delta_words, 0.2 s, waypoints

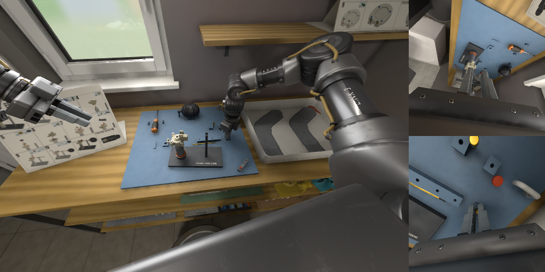R 122 544 466, 0 100 0, 62 0 79, 8. L -349 272 295, 54 83 16, -28 0 96, 18. Base. Head -16 50. Camera 1399, 0 76 65, 100 0 0

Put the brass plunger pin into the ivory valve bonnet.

R near 1 close 1 L right 0 B500500500
